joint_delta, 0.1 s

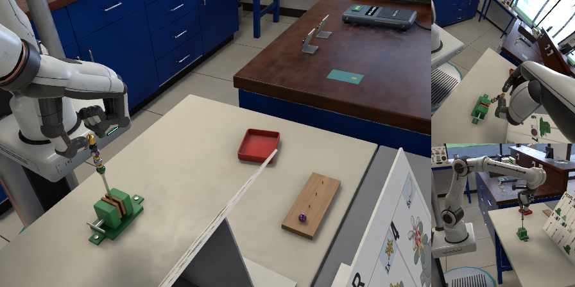R joints 32 16 85 -11 123 -164, 504 -155 191, -1 0 -100, 3 100 0, 6, tips 24 46 155, 25 87 156, 9 61 101, -14 58 89, -31 56 80. Torso joints 409. Camera 992 -451 579, -49 62 -61, 82 57 -8

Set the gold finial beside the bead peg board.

R522454560596385658501t500500500i500499500m500500503r500500503l500500502
